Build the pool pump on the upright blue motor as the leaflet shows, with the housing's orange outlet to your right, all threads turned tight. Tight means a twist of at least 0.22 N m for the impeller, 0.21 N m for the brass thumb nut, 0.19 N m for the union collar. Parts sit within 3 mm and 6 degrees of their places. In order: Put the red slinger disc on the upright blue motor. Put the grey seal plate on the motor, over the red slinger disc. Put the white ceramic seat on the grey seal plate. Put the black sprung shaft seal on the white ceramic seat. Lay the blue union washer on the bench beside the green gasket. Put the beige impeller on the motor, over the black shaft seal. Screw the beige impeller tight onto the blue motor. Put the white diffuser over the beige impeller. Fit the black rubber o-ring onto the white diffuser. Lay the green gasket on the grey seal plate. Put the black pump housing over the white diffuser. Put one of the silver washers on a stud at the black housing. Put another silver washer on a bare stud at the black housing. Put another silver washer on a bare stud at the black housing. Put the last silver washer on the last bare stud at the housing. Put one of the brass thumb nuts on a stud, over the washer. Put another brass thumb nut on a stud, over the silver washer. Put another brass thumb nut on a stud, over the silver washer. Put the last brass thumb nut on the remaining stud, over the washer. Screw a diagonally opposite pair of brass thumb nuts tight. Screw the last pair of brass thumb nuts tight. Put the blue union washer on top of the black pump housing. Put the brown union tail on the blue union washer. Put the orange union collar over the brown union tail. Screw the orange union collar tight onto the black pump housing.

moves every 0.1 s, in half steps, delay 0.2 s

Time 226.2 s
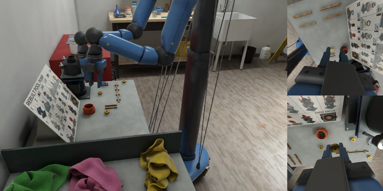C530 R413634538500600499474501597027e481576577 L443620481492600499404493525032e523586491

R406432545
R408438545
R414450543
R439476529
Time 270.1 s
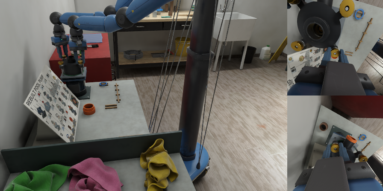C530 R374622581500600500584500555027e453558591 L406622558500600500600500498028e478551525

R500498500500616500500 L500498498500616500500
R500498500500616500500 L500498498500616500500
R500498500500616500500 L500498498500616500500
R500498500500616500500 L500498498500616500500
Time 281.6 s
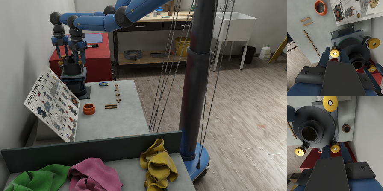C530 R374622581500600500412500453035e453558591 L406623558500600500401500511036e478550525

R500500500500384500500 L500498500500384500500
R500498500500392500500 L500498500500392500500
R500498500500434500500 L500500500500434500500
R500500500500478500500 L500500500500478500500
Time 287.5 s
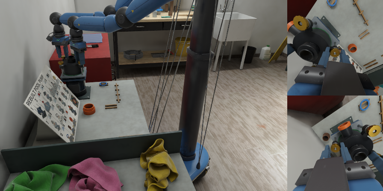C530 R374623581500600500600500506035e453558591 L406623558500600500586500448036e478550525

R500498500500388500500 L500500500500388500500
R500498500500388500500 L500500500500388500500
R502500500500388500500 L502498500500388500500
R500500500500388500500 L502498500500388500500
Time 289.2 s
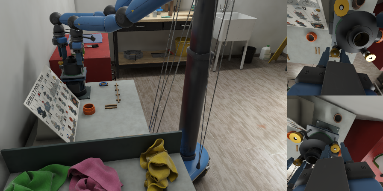C530 R374623581500600500435500576035e453558591 L406623558500600500490500600036e478550525

hold
hold
R500498500500506500500 L502498498500506500500
R500498500500540500500 L502498500500540500500
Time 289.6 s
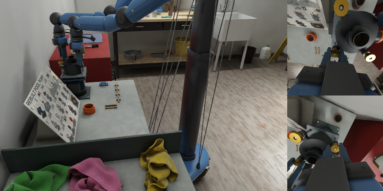C530 R374623581500600500435500576028e453558591 L406623558500600500490500600027e478550525

R500498500500578500500 L502498500500576500500
R500498500500594500500 L502498498500592500500
R500498500500596500500 L502498498500596500500
R500498500500596500500 L500498498500596500500
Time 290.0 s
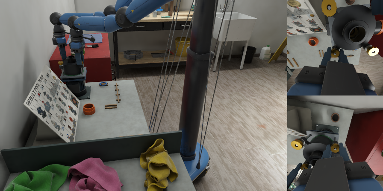C530 R374623581500600500470500595028e453558591 L406623558499600500528500596027e478551525

R500498500500596500500 L500498498500596500500
R500498500500596500500 L500498498500596500500
R500498500500596500500 L500498498500596500500
R500498500500596500500 L500498498500596500500
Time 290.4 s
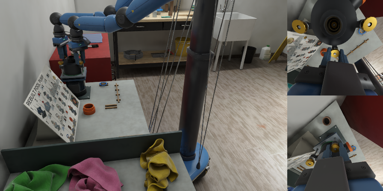C530 R374623581500600500541500591028e453558591 L406623558499600500585500552027e478551525

R500498500500590500500 L500498498500590500500
R500498500500556500500 L500498498500556500500
L500498498500520500500
hold
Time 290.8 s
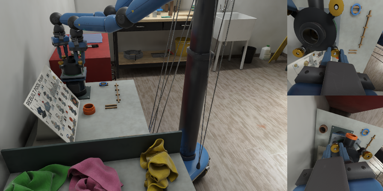C530 R374623581500600500589500546028e453558591 L406623558500600501599500488027e478551525

hold
L500498498500516500500
L500498498500534500500
L500498498500540500500
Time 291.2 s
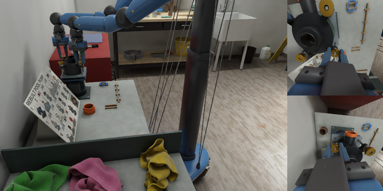C530 R374623581500600500590500543028e453558591 L406623558500600501599500483027e478551525

L500498498498538500500
L500498498498528500500
L500498498500518500500
L500498498500514500500
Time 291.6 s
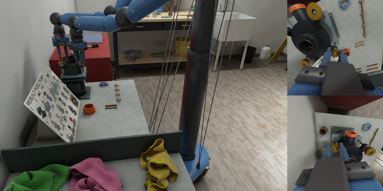C530 R374623581500600500590500543028e453558591 L406623558500600500589500455027e478550525

L500498498500514500500
L500498498500514500500
L500498498500516500500
L500498498500526500500
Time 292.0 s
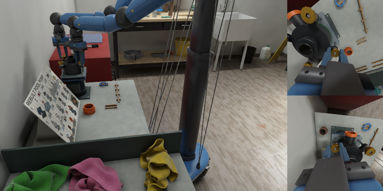C530 R374623581500600500590500543028e453558591 L406623558500600500585500448027e478550525

L500498498500536500500
L500498500500540500500
L500500500500494500500
hold
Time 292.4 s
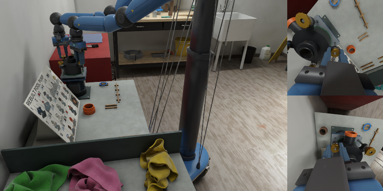C530 R374623581500600500590500543028e453558591 L406623558500600500573500432027e477550525

hold
hold
hold
R500500500500516500500
R500500500500534500500
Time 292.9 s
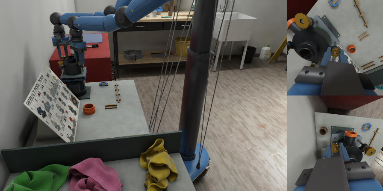C530 R374623581500600500590500543028e453558591 L406623558500600500576500435027e477550525

R500500500500540500500
R500500500500538500500
R500500500500496500500 L500500500500500500500
hold
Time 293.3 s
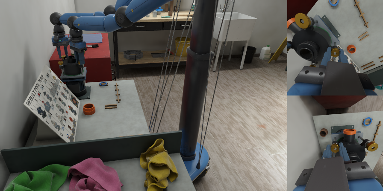C530 R374623581500600500598500522028e453558591 L406623558500600500577500436027e477550525

hold
hold
hold
R500500500500522500500 L500500500500514500500
R500500500500542500500 L500500500500528500500
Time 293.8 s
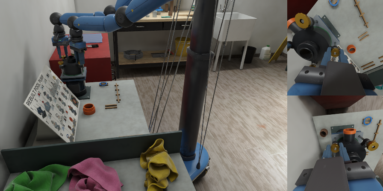C530 R374623581500600500596500526028e453558591 L406623558500600500577500436027e477550525

R500500500500550500500 L500500500500534500500
R500500500500552500500 L500500500500534500500
R500500500500554500500 L500500500500536500500
R500500500500554500500 L500500500500536500500
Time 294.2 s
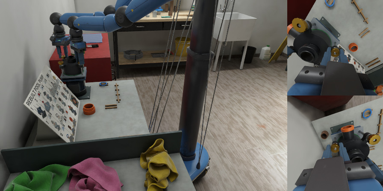C530 R374623581500600500600500498028e453558591 L406623558500600500564500423028e477550525

R500500500500552500500 L500500500500534500500
R500500500500552500500 L502500500500534500500
R500500500500554500500 L502500500500534500500
R500500500500550500500 L500500500500530500500
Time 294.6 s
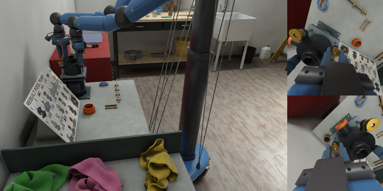C530 R374623581500600500592500460027e453558591 L406623558500600500543500410028e477550525

R500500500500532500500 L500500500500518500500
R500500500500514500500
hold
hold
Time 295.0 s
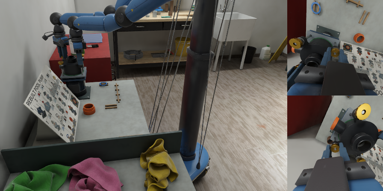C530 R374623581500600499577500436028e453558591 L406623558500600500528500404027e477549525

R500500500500502500510 L500500500500502500510
R500500500500502500509
hold
hold
hold
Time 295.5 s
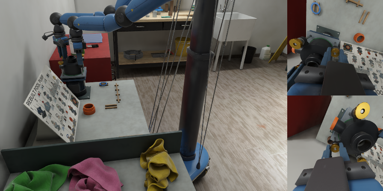C530 R374623581500600500576500436037e453558591 L406623558500600500527500404037e477549525

hold
R502498500 L502488500500496500500
L502470498500488500500
L500464496500472500500
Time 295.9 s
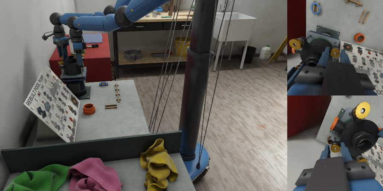C530 R374623581500600499576500435037e453558591 L406622558501600500528500404037e477550525

L500470492500454500500
L499474490500442500500
L497476486500436500500
L497478482500436500500
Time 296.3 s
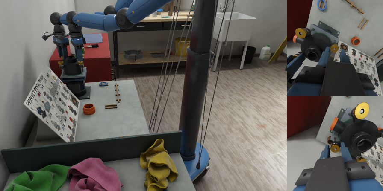C530 R374623581500600499576500435037e453558591 L406615557500600500557500418037e479552524

L497480478500436498500
R500490500500496500500 L497482476500436498500
R500472500500486500500 L497484476498436500500
R502464498500472500500 L497486476498436500500
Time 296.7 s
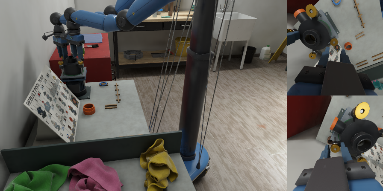C530 R374622581500600499577500436037e453558591 L405611552501600501589500455037e479553521

R506470496500454500500 L497486474500436500500
R508474492500442502500 L497486474500436500500
R507476488500438502500 L497488474500436500500
R509478485500438500500 L497490472500436500500
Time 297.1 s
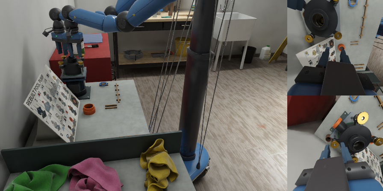C530 R375615580499600499593500464037e454559591 L404608546500600500600500502037e479555519

R511480485500436500500 L497492472500436498500
R511482483500436500500 L497492472500436498500
R511484483500438502500 L495490472500436500500
R513484481500438502500 L497492472498436500500
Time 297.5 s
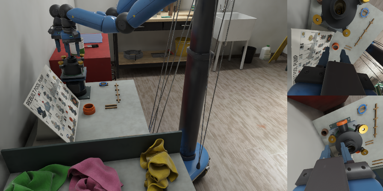C530 R377611577499600499599501512037e456561589 L403606540501600501587499549037e478556516

R515486481502436502500 L497492472498436500500
R515488481502436500500 L497494472500436500500
R515490479500436500500 L497494472500436500500
R513488479500436502500 L495494472500438500500
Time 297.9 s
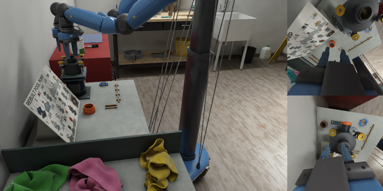C530 R380608573498600499582502557037e458563587 L402604534500600500553500585037e478556513

R515490479502438502500 L495494474500440500500
R515492479502438500500 L497496478500448500500
R515492479502436500500 L499496482500460500500
R515492479500436502500 L499496488500474500500
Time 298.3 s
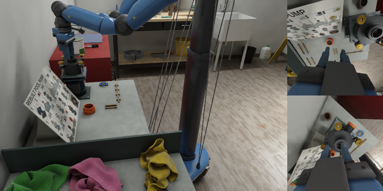C530 R383606568498600499546502589037e460564586 L401603528500600500511500599037e478557510

R515492479500436502500 L500498496500488500500
R515492479502438502500
R517494479502438502500
R517494479502438500500
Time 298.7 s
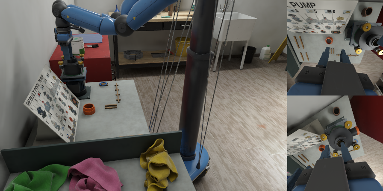C530 R386604563497600499499501600037e463566584 L401603527500600501499499600037e478557509

R513494479502440500500
R511494481502450502500
R509496485502460502500
R508498492500474500500
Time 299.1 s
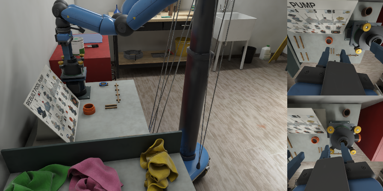C530 R389603559496600499456500590037e465567582 L401603527500600501499499600037e478557509

hold
R502500500500498500500
hold
hold
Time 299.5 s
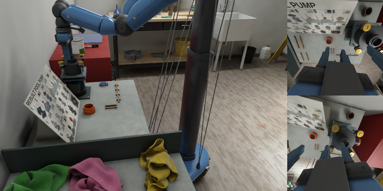C530 R390603558496600499446499584037e465567582 L401603527500600500499500600037e478557509

R500498500 B501500496
B503500484
B505500467
B508501451
B510501441
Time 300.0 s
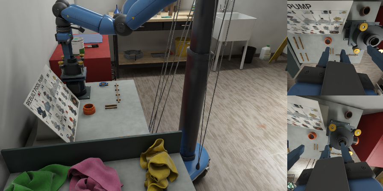C530 R390603565496600499450499587037e466567586 L399603534500600501504499600037e475557513

B511500436
B510500436
B510500440
B508501449
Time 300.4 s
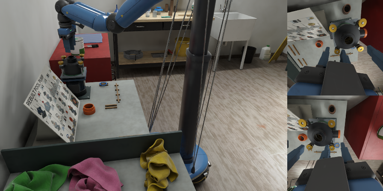C530 R390603595496600499468499595037e469567600 L394603563501600500523500597037e464557527

B506501463
B503500480
hold
hold
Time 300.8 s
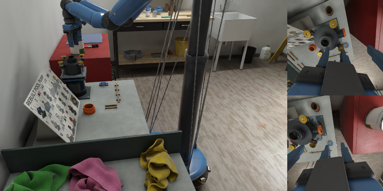C530 R394603614496600500479500598037e473567609 L394603582500600500534500594037e459557537

hold
hold
hold
hold
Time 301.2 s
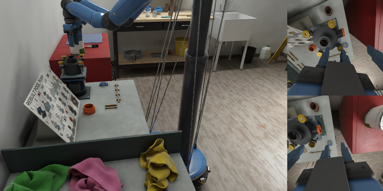C530 R394603613496600500479499598037e473567609 L394603581500600500534499594037e460557537

L498502496500484500500
L493504488500466500500
L491504482500454500500
L491506480500444500500
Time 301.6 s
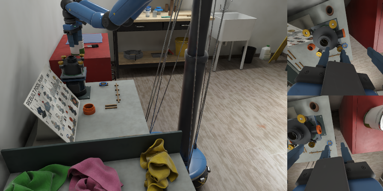C530 R394603613496600500479499598037e473567609 L393604580500600500522500598037e459557537

L491508480500440500500
L489508479500438500500
L487508479500438500500
L489508481500436500500
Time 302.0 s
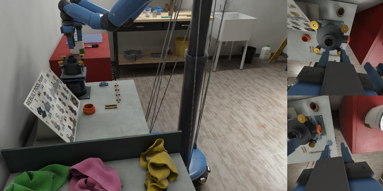C530 R394603613496600500479499598037e473567609 L391605575500600501478500597037e458558534

L489506481500436500500
R502500498500498500500 L489506479500436500500
R502502494500484500500 L489508479500436500500
R503502490502468500500 L489508479498438500500
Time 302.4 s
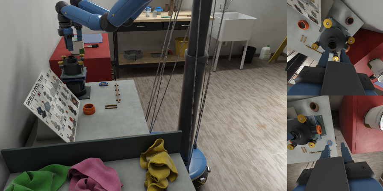C530 R394603613496600500479499598037e473567609 L388607571500600501434500575037e457558532

R505504484502456500500 L489508479498438500500
R505506480502446500500 L487506479500436500500
R505508480502440498500 L489508479500436500500
R507508480502438498500 L489508481500438500500
